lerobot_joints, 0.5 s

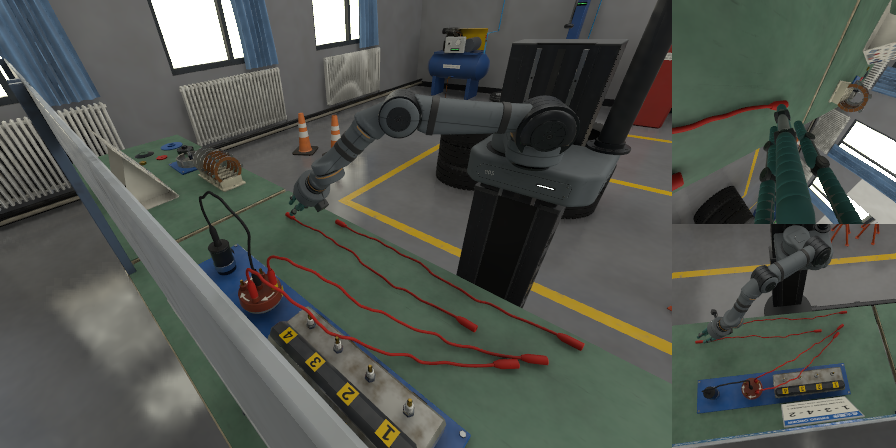R joints -26 86 78 59 -90 27 -51, 424 -548 60, -4 -70 -71, 86 -39 33, 32. Torso joints 794. Base. Camera 938 231 619, -55 -61 -57, -71 70 -7
{"j1.pos": -26.1, "j2.pos": 86.1, "j3.pos": 77.9, "j4.pos": 59.4, "j5.pos": -89.6, "j6.pos": 26.7, "j7.pos": -51.4, "grip.pos": 25, "t1.pos": 793.7, "forward.pos": 0.0, "left.pos": 0.0, "turn_left.pos": 0.0}

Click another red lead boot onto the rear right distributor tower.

{"j1.pos": -25.4, "j2.pos": 85.7, "j3.pos": 80.0, "j4.pos": 57.3, "j5.pos": -90.3, "j6.pos": 26.2, "j7.pos": -50.6, "grip.pos": 25, "t1.pos": 793.7, "forward.pos": 0.0, "left.pos": -0.1, "turn_left.pos": 0.0}
